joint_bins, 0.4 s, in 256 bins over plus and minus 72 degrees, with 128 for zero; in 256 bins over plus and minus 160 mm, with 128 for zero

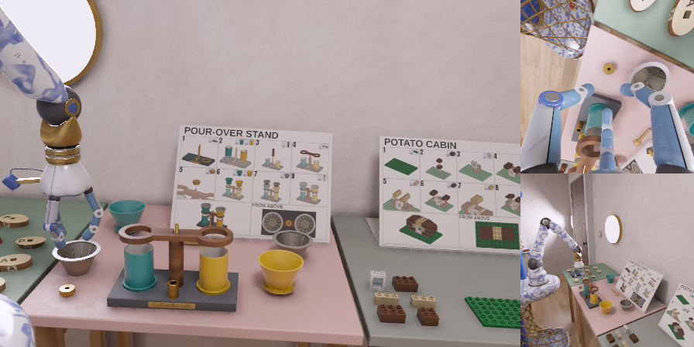R joints -34 21 -48 128 23 41 -21, 402 -48 132, -1 -1 -100, 99 -14 -1, 44, tips 0 -30 147, 26 15 147, -26 15 147. Torso joints 541. Base. Camera -418 -408 537, 95 0 -30, 1 -100 5

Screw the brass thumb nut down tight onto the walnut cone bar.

145 140 150 133 143 109 85 79 128 128 128 128 128 128 128 128 128 128 128 128 128
